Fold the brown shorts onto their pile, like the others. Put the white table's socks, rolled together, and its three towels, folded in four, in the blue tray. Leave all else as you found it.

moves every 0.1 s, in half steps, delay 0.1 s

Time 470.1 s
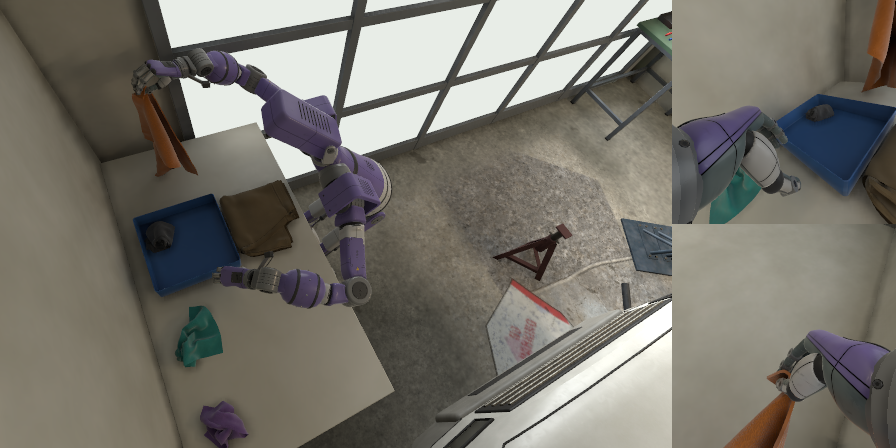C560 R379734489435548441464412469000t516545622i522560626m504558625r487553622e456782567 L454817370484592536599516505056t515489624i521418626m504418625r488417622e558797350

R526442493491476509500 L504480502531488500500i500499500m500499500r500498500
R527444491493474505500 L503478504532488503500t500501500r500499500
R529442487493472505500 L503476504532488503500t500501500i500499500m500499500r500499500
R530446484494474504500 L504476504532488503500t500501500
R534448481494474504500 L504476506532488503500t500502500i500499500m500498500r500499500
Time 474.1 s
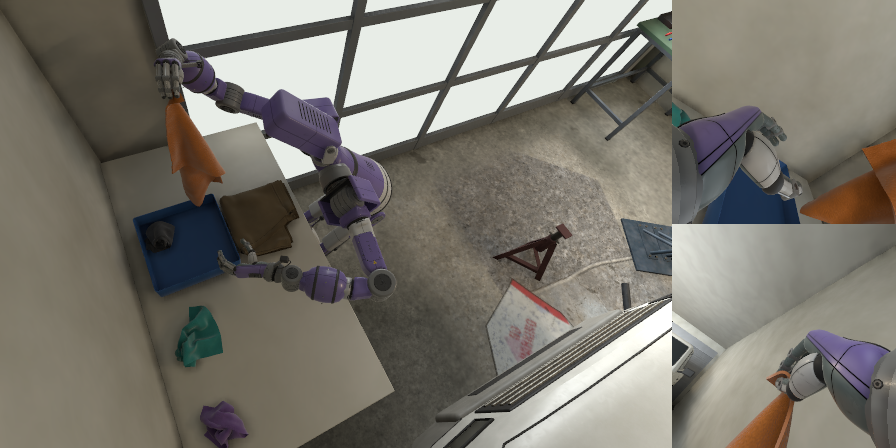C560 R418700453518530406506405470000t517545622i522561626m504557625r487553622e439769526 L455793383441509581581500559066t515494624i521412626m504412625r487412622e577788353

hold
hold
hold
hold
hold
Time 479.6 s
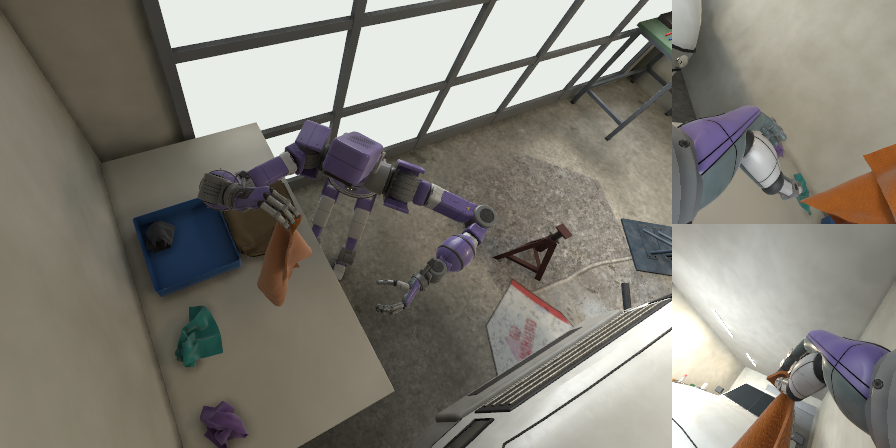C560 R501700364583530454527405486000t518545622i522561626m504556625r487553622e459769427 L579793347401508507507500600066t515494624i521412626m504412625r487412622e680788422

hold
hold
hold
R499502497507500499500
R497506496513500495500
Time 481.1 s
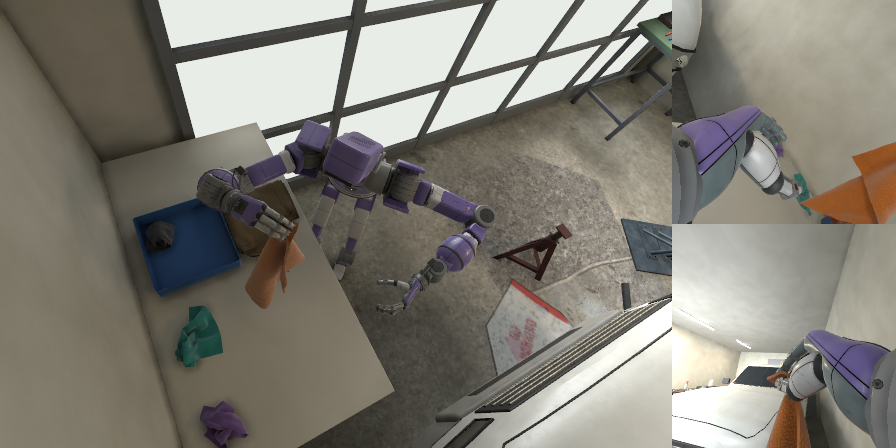C560 R499707361588536470514418445000t517545622i522561626m504556625r487553622e455769431 L579793347401508507507500600066t515494624i521412626m504412625r487412622e680788422

R495514493528500494500e495490511
R495514491529498492500e495488511
R495512491529500492500
R495514491529500492500
R495516493529500492500
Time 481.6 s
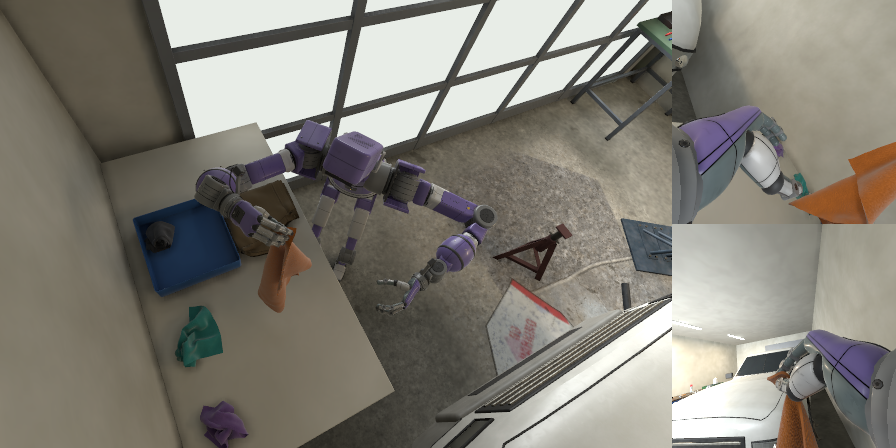C560 R498710359591536480509434426000t516545622i522561626m504556625r487553622e454767433 L579793348401508507507500600066t515494624i521412626m504412625r487412622e680788422

R495516493527500491500
R495514493527500491500
R495516491528500494500
R495516491529500492500
R496514494529500492500
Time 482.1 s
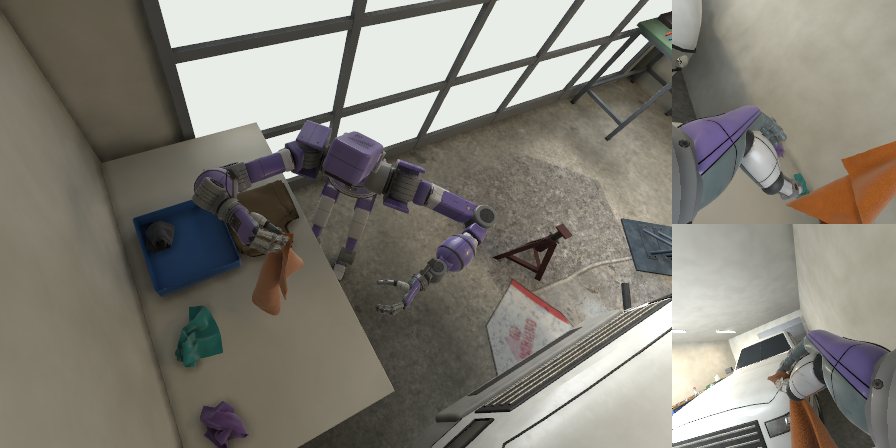C560 R497714357594532489505454411000t516545622i522560626m504556625r487553622e454766434 L579793347401508507507500600066t515494624i521412626m504412625r487412622e680788422

R495514493529500492500
R495514493529500492500
R497516492529500492500
R495516493529500492500
R495514493529500492500
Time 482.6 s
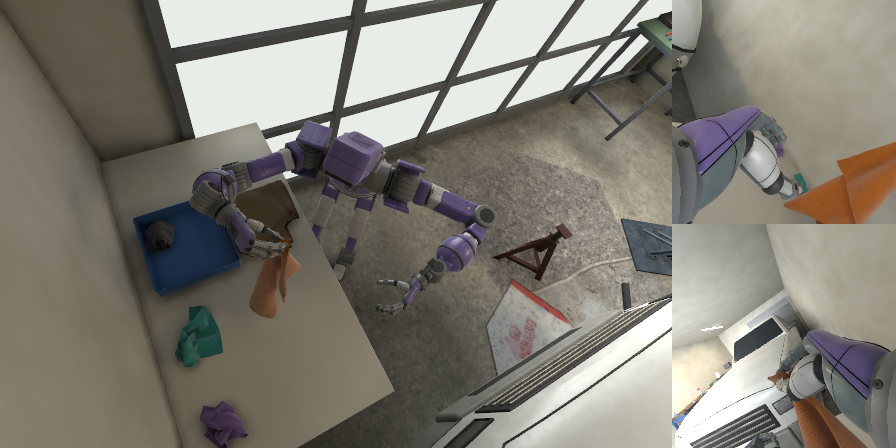C560 R496718356596527496502478402000t516545622i522560626m504557625r487553622e455764434 L579793347401508507507500600066t515494624i521412626m504412625r487412622e680788422

R496514494526498493500
R498512495521498495500
R498510495515500496500
hold
hold
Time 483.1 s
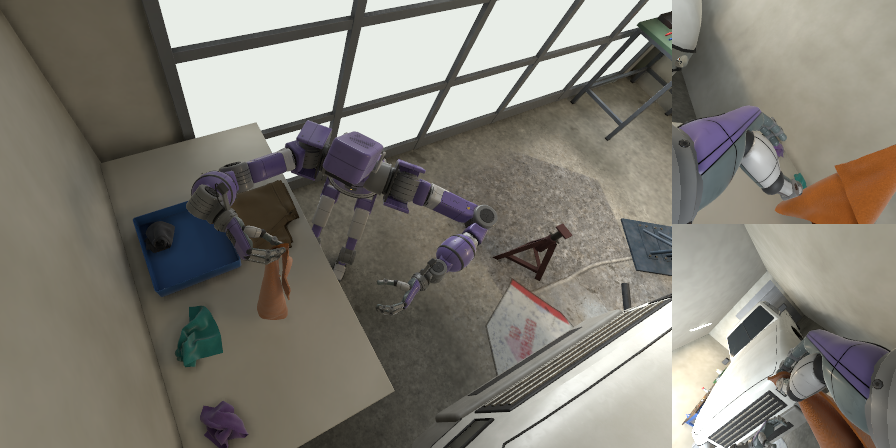C560 R495721354598521502502500400000t515545622i522560626m504557625r487553622e456763432 L579793347401508507507500600066t515494624i521412626m504412625r487412622e680788422

R500500500500500500500
hold
hold
hold
hold
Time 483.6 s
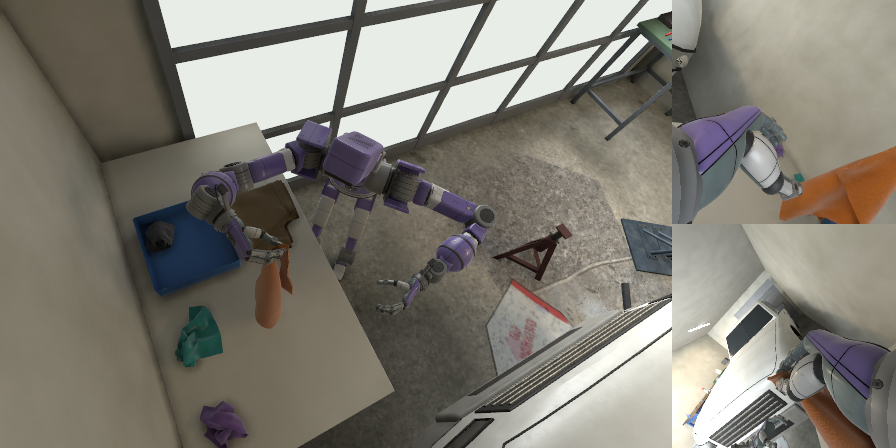C560 R495721354598521502502500400000t515545622i522560626m504557625r487553622e456763432 L579793347401508507507500600066t515494624i521412626m504412625r487412622e680788422

hold
hold
hold
hold
hold
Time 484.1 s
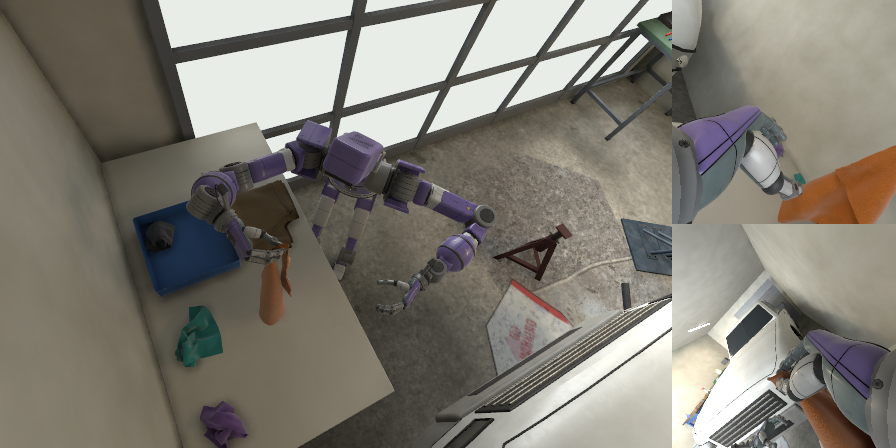C560 R495722354598521502502500400000t515545622i522560626m504557625r487553622e456763432 L579793347401508507507500600066t515494624i521412626m504412625r487412622e680788422

hold
hold
hold
hold
hold
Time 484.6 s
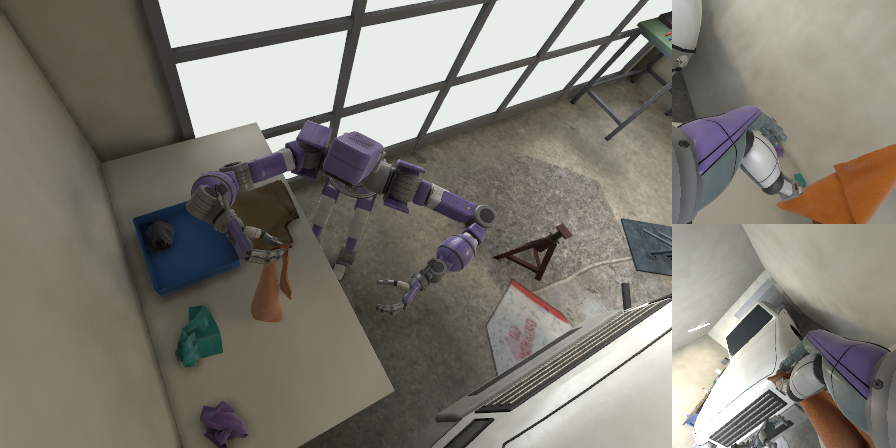C560 R495722354598521502502500400000t515545622i522560626m504557625r487553622e456763432 L579793347401508507507500600066t515494624i521412626m504412625r487412622e680788422

hold
hold
hold
hold
hold
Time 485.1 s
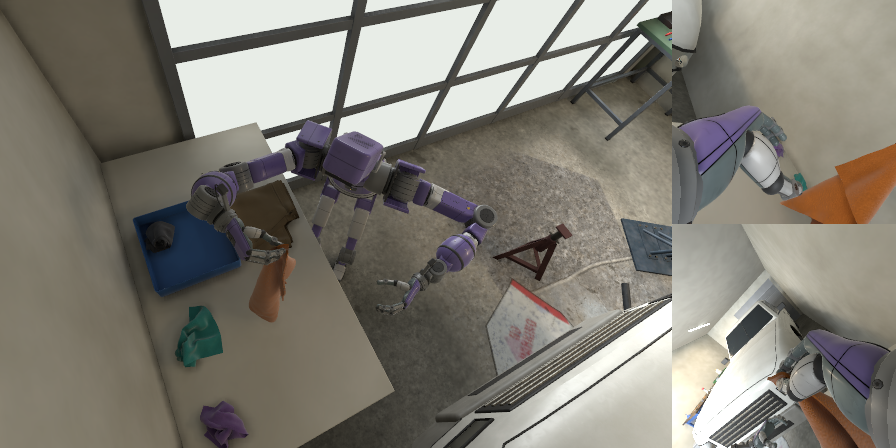C560 R495722354598521502502500400000t515545622i522560626m504557625r487553622e456763432 L579793347401508507507500600066t515494624i521412626m504412625r487412622e680788422

hold
hold
hold
hold
hold
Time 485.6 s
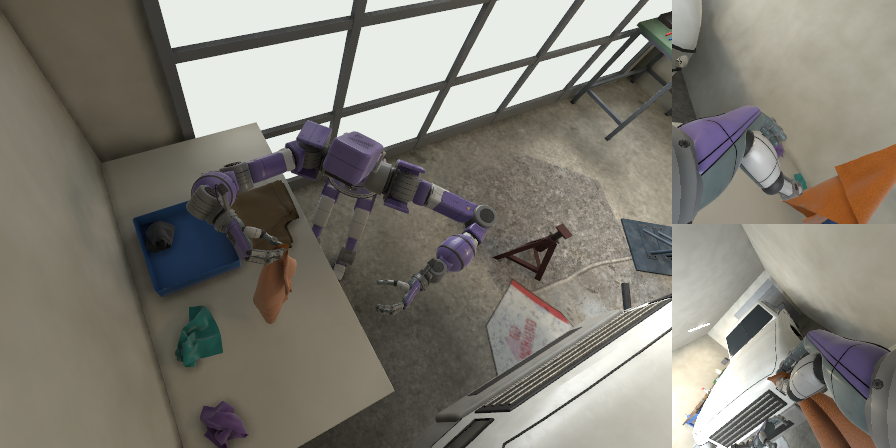C560 R495722354598521502502500400000t515545622i522560626m504557625r487553622e456763432 L579793347401508507507500600066t515494624i521412626m504412625r487412622e680788422

hold
hold
hold
hold
hold
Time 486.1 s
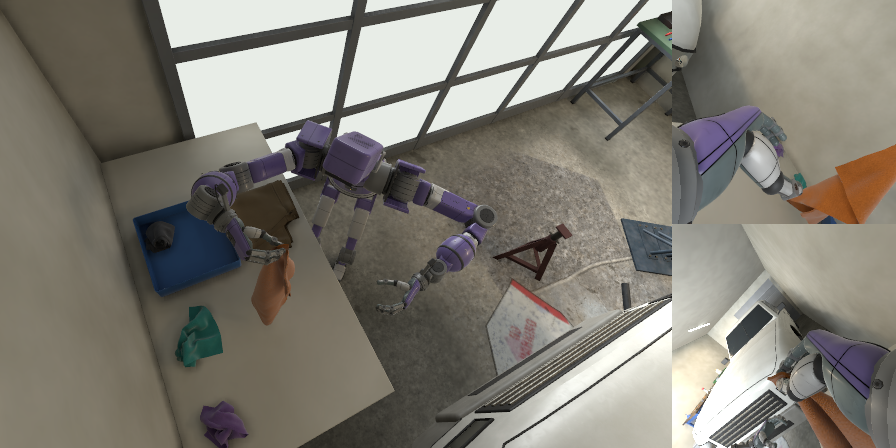C560 R495722354598521502502500400000t515545622i522560626m504557625r487553622e456763432 L579793347401508507507500600066t515494624i521412626m504412625r487412622e680788422

hold
hold
hold
hold
hold
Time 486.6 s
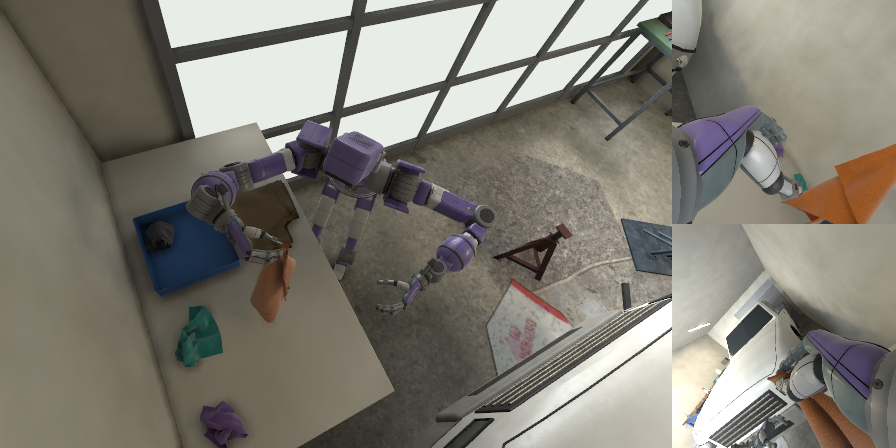C560 R495722354598521502502500400000t515545622i522560626m504557625r487553622e456763432 L579793347401508507507500600066t515494624i521412626m504412625r487412622e680788422

hold
hold
hold
hold
hold
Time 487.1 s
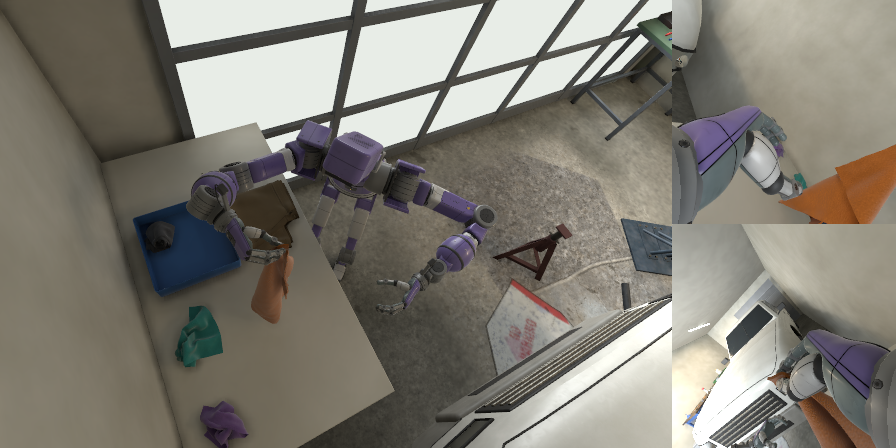C560 R495722354598521502502500400000t515545622i522560626m504557625r487553622e456763432 L579793347401508507507500600066t515494624i521412626m504412625r487412622e680788422

hold
hold
hold
hold
hold
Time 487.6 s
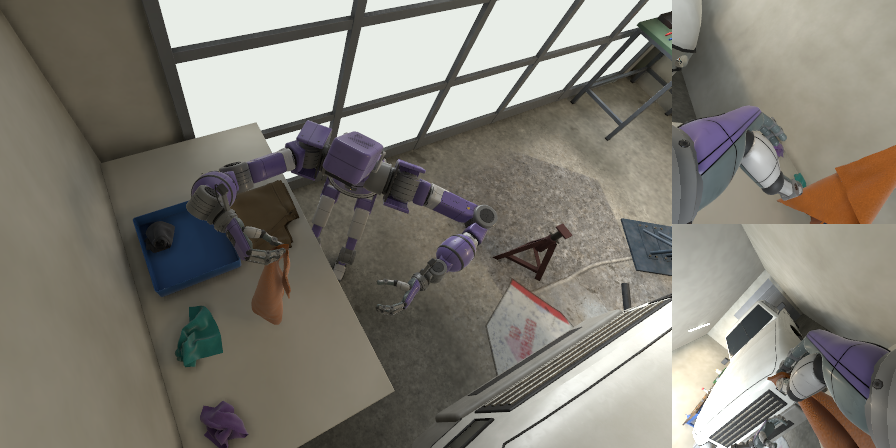C560 R495722354598521502502500400000t515545622i522560626m504557625r487553622e456763432 L579793347401508507507500600066t515494624i521412626m504412625r487412622e680788422

hold
hold
hold
hold
hold
